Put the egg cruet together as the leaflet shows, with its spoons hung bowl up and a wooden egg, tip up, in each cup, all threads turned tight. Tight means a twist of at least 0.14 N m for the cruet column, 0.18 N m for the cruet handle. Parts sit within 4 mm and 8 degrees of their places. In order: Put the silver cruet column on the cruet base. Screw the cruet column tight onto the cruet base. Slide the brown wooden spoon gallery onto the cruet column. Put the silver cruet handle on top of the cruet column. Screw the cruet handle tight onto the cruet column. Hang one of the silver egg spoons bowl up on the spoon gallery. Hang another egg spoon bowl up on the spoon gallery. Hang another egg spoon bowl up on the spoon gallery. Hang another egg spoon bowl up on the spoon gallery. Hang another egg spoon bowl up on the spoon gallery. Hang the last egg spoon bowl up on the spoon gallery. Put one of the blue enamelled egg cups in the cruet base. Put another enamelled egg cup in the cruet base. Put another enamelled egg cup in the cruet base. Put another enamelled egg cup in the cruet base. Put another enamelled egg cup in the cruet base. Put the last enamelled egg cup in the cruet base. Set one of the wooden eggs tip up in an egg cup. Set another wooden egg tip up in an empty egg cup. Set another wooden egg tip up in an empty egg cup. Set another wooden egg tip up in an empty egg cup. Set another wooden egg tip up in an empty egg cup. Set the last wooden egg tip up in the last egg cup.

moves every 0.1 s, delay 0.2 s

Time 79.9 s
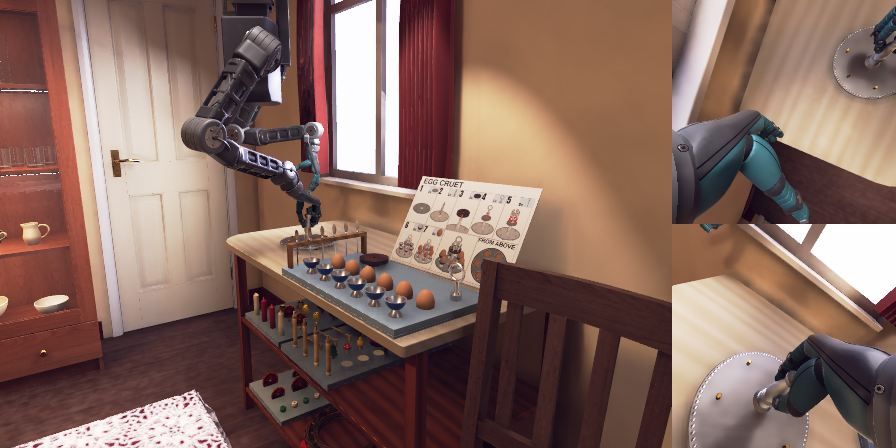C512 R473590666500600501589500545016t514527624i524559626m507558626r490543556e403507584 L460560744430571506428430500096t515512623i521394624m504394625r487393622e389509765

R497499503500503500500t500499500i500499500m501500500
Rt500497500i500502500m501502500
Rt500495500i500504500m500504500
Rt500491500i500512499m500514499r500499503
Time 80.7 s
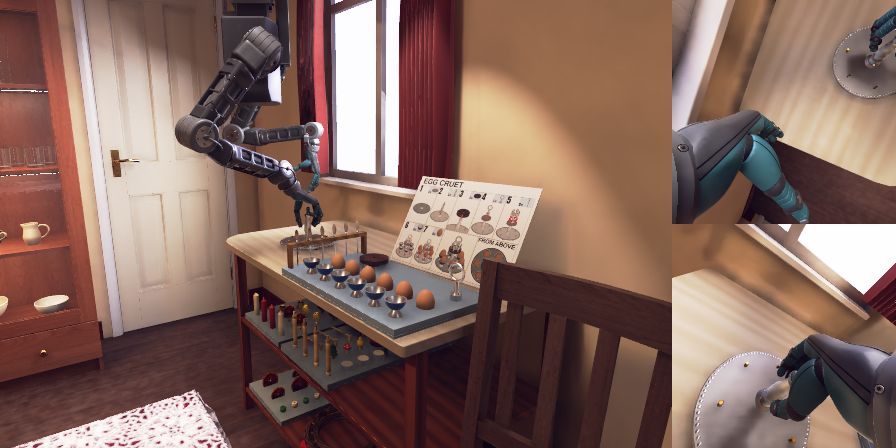C512 R472590667500600500593500537038t514520624i524572625m506573625r490542560e397506592 L460560744430571506428430500096t515512623i521394624m504394625r487393622e389509765

R500500501500487499500t500501500r500499504
R500500501501474500500m500499500
R501499501501462500500
R500500500500455500500
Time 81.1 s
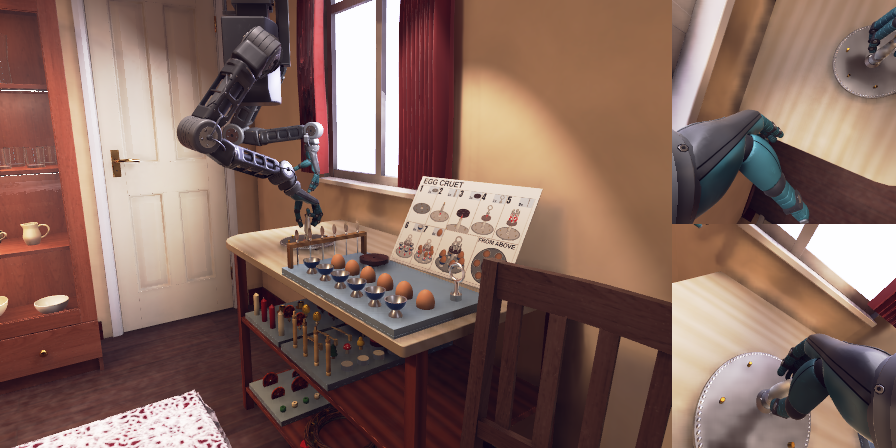C512 R472590667500600500588500548035t515522624i524572625m507572625r490541565e399507589 L460560744430571506428430500096t515512623i521394624m504394625r487393622e389509765

R499501499500452500500e580495461
R499501498500452501500e569494476
R499500499500453501500e560495488
R499499500501454501500e562495496
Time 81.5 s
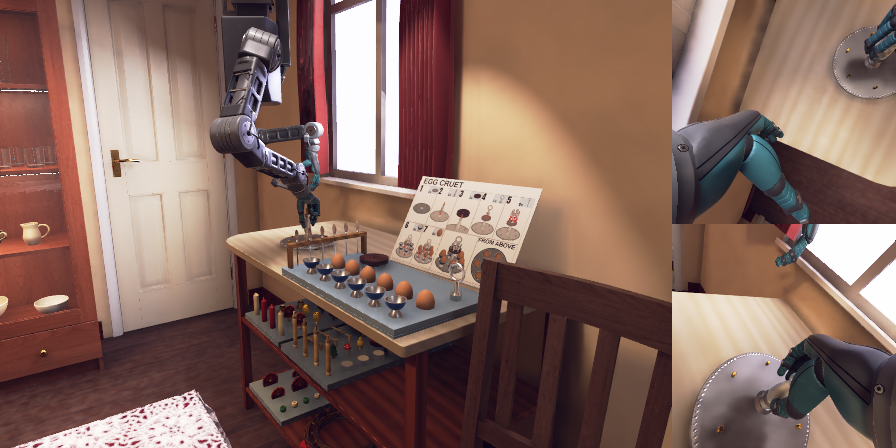C512 R472590668501600500550500587035t515522624i524572625m507572625r490541566e428507569 L460560744430571506428430500096t515512623i521394624m504394625r487393622e389509765

R499499500501454501500
R500500499500450501500e560496512
R500500499500446501500
R499500500501444501500
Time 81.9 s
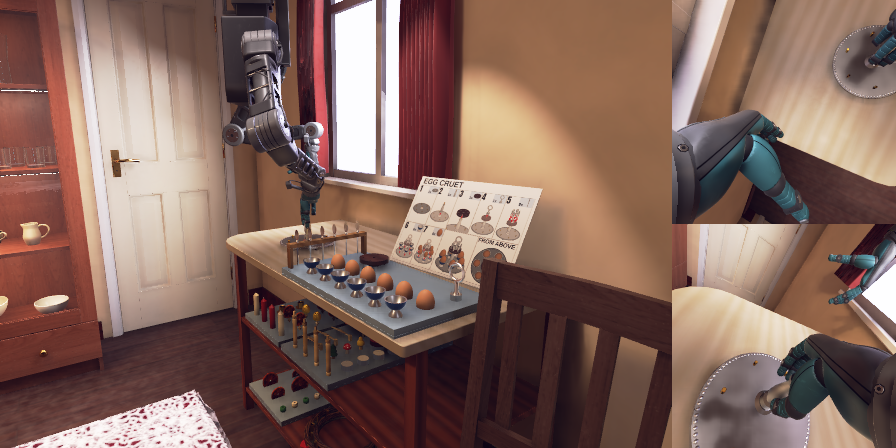C512 R471590667501600500486500599035t515522624i524572625m507572625r490541566e453505566 L460560744430571506428430500096t515512623i521394624m504394625r487393622e389509765

R499500500501443501500
R499499500500443501500
R499499500500443500500
R500500499500443500500
